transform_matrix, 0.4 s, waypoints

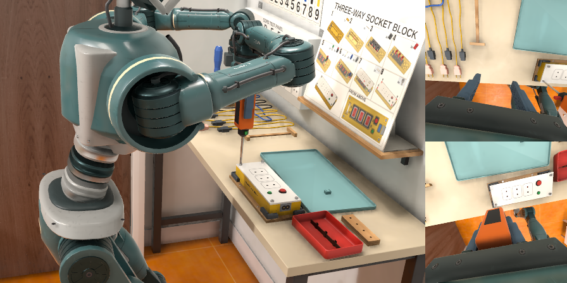R 378 139 206, 1 0 -100, 2 -100 0, 42. L 442 343 193, 1 0 -100, -17 -98 0, 66. Base. Camera -215 -1203 732, 33 86 -39, 94 -33 6
right matrix: 1.000 0.016 0.010 0.378 0.016 -1.000 -0.001 0.139 0.010 0.001 -1.000 0.206; gripper: 0.042
left matrix: 0.985 -0.174 0.010 0.442 -0.174 -0.985 -0.001 0.343 0.010 -0.001 -1.000 0.193; gripper: 0.066
base: 0.000 0.000 0.000

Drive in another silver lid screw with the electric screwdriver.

right matrix: 0.997 0.072 0.001 0.378 0.072 -0.997 -0.002 0.139 0.000 0.002 -1.000 0.207; gripper: 0.029
left matrix: 0.985 -0.174 0.009 0.443 -0.174 -0.985 -0.001 0.343 0.009 0.000 -1.000 0.192
